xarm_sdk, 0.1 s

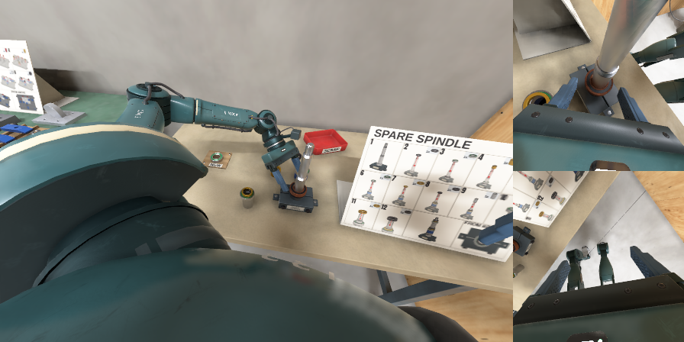R 387 -155 275, 0 0 -100, 0 -100 0, 110. L 422 234 84, -5 -72 -69, -100 7 0, 74. Base. Head 46 46. Camera 85 58 505, 48 50 -72, 72 -69 0
right.set_servo_cartesian([387.3, -154.6, 274.5, -179.9, -0.1, -0.1])
right.set_gripper_position(850)
left.set_servo_cartesian([422.5, 234.5, 84.1, -179.7, -46.1, -94.3])
left.set_gripper_position(572)
base.move(0.0, 0.0, 0.0)
head.move(46.1, 46.0)

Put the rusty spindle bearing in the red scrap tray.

left.set_servo_cartesian([420.7, 215.7, 79.2, -179.7, -46.1, -94.2])
base.move(0.1, 0.1, 0.0)
